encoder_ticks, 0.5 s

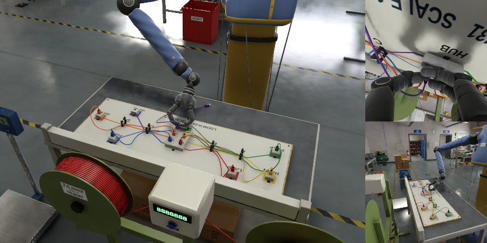R joints 65 58 -124 112 22 -64 -7, 699 -400 67, 74 -22 -64, 8 97 -23, 0, tips 0 -14 161, 15 -2 156, -15 15 162. Torso joints 932. Base. Camera 1975 -197 1184, -76 -10 -64, -13 99 0
2782,2709,640,3318,2297,1322,1969,0,0,-14,161,15,-2,156,-15,15,162,932,0,0,2048

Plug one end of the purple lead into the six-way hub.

2782,2702,597,3318,2417,1336,1902,0,0,4,150,15,-8,152,-15,-7,148,931,0,0,2048
